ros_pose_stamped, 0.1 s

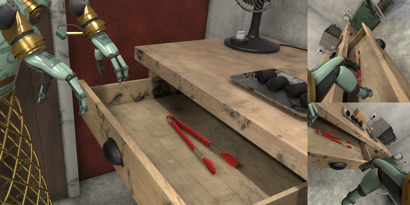R 378 -130 179, 0 0 -100, 100 0 0, 81, tips 13 -10 103, 18 89 104, 3 90 105. L 382 108 158, 9 14 -99, -92 39 -3, 61, tips 13 -2 105, 18 -75 105, 4 -77 105. Camera 712 -618 468, -24 86 -44, 96 29 5
right_pose: {position: {x: 0.3782, y: -0.1303, z: 0.1785}, orientation: {x: -0.707, y: -0.707, z: 0.002, w: 0.000}}
right_gripper: {position: 0.0806}
right_thumb: {thumb_x: 0.0126, thumb_y: -0.0103, thumb_z: 0.1033}
right_index: {index_x: 0.0178, index_y: 0.0890, index_z: 0.1043}
right_middle: {middle_x: 0.0034, middle_y: 0.0896, middle_z: 0.1053}
left_pose: {position: {x: 0.3820, y: 0.1078, z: 0.1582}, orientation: {x: -0.552, y: 0.830, z: 0.033, w: 0.075}}
left_gripper: {position: 0.0608}
left_thumb: {thumb_x: 0.0129, thumb_y: -0.0024, thumb_z: 0.1047}
left_index: {index_x: 0.0177, index_y: -0.0745, index_z: 0.1054}
left_middle: {middle_x: 0.0035, middle_y: -0.0771, middle_z: 0.1052}

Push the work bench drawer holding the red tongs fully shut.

right_pose: {position: {x: 0.3783, y: -0.1305, z: 0.1785}, orientation: {x: -0.707, y: -0.707, z: 0.001, w: 0.000}}
left_pose: {position: {x: 0.3710, y: 0.0735, z: 0.1544}, orientation: {x: -0.488, y: 0.866, z: 0.037, w: 0.104}}
left_gripper: {position: 0.0533}
left_thumb: {thumb_x: 0.0129, thumb_y: -0.0064, thumb_z: 0.1046}
left_index: {index_x: 0.0177, index_y: -0.0695, index_z: 0.1054}
left_middle: {middle_x: 0.0035, middle_y: -0.0721, middle_z: 0.1052}
